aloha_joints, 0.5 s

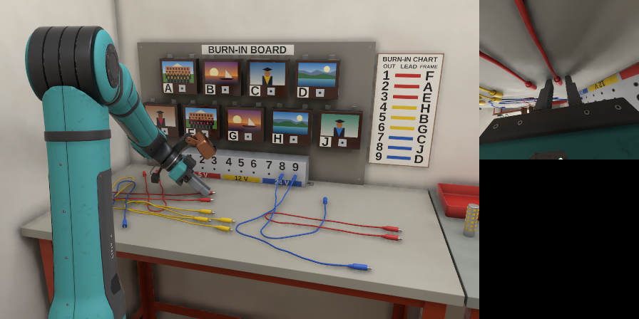R joints -26 5 117 -50 67 114, 664 121 816, 32 -63 -70, 89 46 0, 24. Camera -325 -465 1277, 86 41 -30, 43 -90 -1
[-0.459, 0.093, 2.036, -0.877, 1.178, 1.982, 0.22]

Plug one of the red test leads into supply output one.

[-0.459, 0.093, 2.037, -0.878, 1.179, 1.983, 0.00]
